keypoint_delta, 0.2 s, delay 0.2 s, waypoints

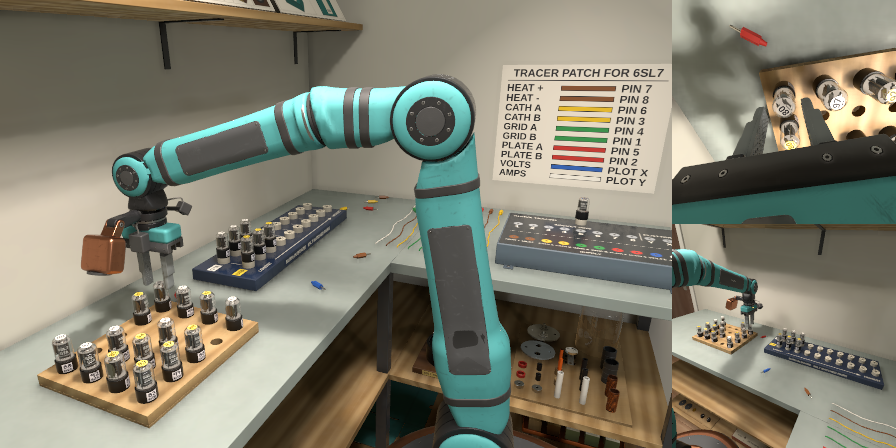R -368 426 900, 0 100 0, 94 0 -35, 42. Base. Camera 514, 0 33 95, 100 2 0

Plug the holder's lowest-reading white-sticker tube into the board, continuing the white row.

R500523501 B500499500
